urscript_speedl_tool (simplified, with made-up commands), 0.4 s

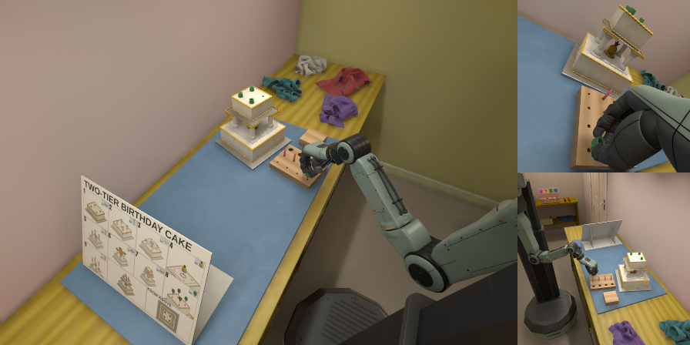R 187 700 615, -2 100 4, -43 -5 90, 7, tips 20 42 149, 31 69 150, 8 67 150, -14 49 74. Base. Camera 790, 0 75 66, 100 1 0

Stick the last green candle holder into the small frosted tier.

speedl(in_tool([0.007, 0.065, -0.202, 0.00, 0.00, 0.00]), a=5)
rq_move(255)
set_thumb([0.000, 0.000, 0.000])
set_index([0.000, 0.000, 0.000])
set_middle([0.000, 0.000, 0.000])
set_ring([0.000, 0.003, -0.010])
set_base([0.000, 0.000, 0.000])
